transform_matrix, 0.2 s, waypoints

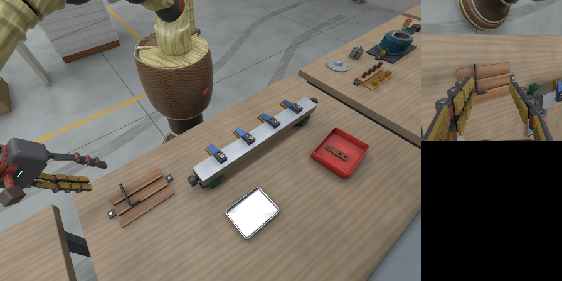R 309 -645 1041, 15 48 -86, 27 82 51, 60. Base. Camera 720 -649 1501, -37 48 -80, 81 59 -3
matrix: -0.952 0.269 0.149 0.309 0.307 0.820 0.483 -0.645 0.007 0.505 -0.863 1.041; gripper: 0.060
base: 0.000 0.000 0.000

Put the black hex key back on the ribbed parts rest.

matrix: -0.952 0.266 0.150 0.309 0.306 0.818 0.487 -0.646 0.007 0.510 -0.860 1.043
